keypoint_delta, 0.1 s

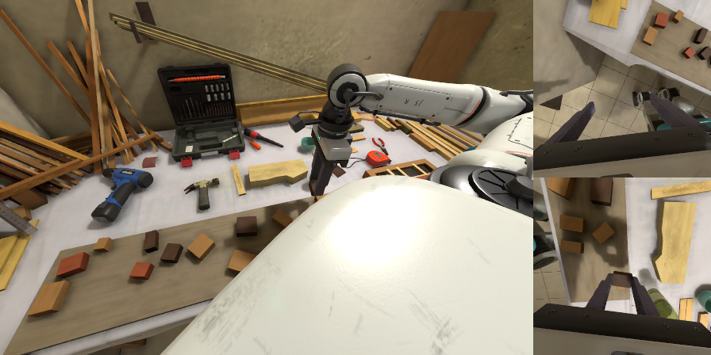R 141 370 340, 0 100 0, -5 0 100, 44. L -415 240 -145, 0 100 1, 68 0 73, 128. Base. Camera 465, 0 71 70, 100 0 0

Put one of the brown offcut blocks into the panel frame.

R551500516503500511500500491 L500500500500500500500500500 B500500500
